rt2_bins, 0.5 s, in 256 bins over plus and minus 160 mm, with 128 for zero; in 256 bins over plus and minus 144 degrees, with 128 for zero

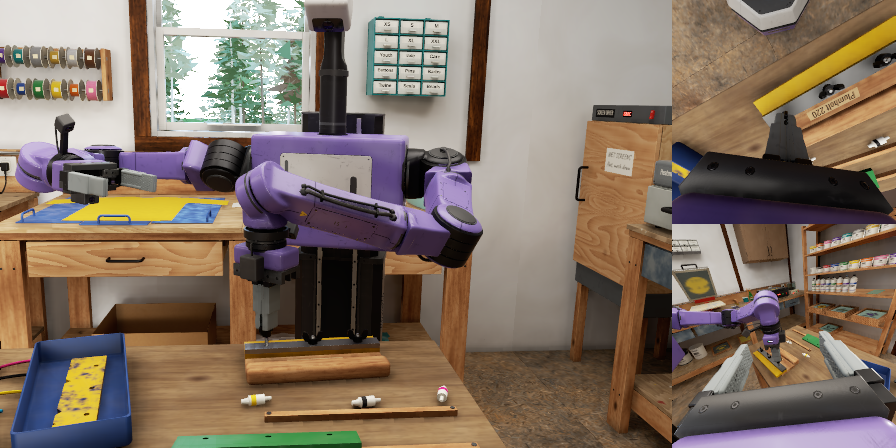R 481 -267 274, 32 95 -7, 95 -31 5, 94. L 507 -21 69, 0 0 -100, 38 93 0, 3. Camera 1385 232 413, -97 -16 -20, -17 99 2

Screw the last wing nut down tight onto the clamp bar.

0 128 128 128 128 128 128 0 127 128 126 128 128 124 255
